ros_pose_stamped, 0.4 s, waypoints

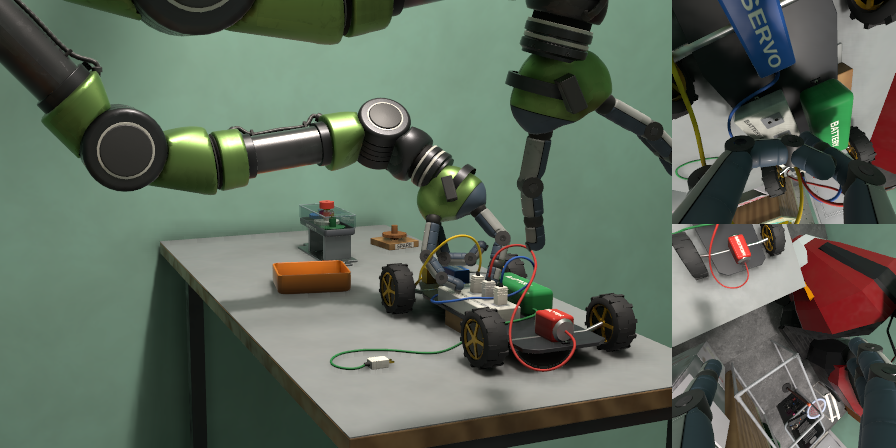R 810 -51 218, 45 8 -89, 89 -4 45, 126, tips 0 -75 146, 12 74 147, -12 74 147. L 760 267 62, 19 -42 -89, 96 -13 26, 6, tips 0 24 145, 12 22 97, -12 -20 143. Camera 494 -894 359, 7 98 -19, 100 -8 0
right_pose: {position: {x: 0.8103, y: -0.0515, z: 0.2183}, orientation: {x: 0.693, y: 0.681, z: 0.196, w: 0.132}}
right_gripper: {position: 0.1261}
right_thumb: {thumb_x: 0.0000, thumb_y: -0.0748, thumb_z: 0.1456}
right_index: {index_x: 0.0115, index_y: 0.0736, index_z: 0.1467}
right_middle: {middle_x: -0.0115, middle_y: 0.0736, middle_z: 0.1467}
left_pose: {position: {x: 0.7598, y: 0.2672, z: 0.0621}, orientation: {x: 0.749, y: 0.618, z: -0.063, w: 0.228}}
left_gripper: {position: 0.0059}
left_thumb: {thumb_x: 0.0000, thumb_y: 0.0236, thumb_z: 0.1455}
left_index: {index_x: 0.0115, index_y: 0.0218, index_z: 0.0975}
left_middle: {middle_x: -0.0115, middle_y: -0.0204, middle_z: 0.1429}

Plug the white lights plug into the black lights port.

right_pose: {position: {x: 0.8104, y: -0.0514, z: 0.2180}, orientation: {x: 0.694, y: 0.681, z: 0.196, w: 0.132}}
left_pose: {position: {x: 0.7610, y: 0.2677, z: 0.0626}, orientation: {x: 0.749, y: 0.619, z: -0.063, w: 0.228}}
left_gripper: {position: 0.0137}
left_thumb: {thumb_x: 0.0000, thumb_y: 0.0262, thumb_z: 0.1507}
left_index: {index_x: 0.0115, index_y: 0.0212, index_z: 0.0976}
left_middle: {middle_x: -0.0115, middle_y: -0.0283, middle_z: 0.1472}
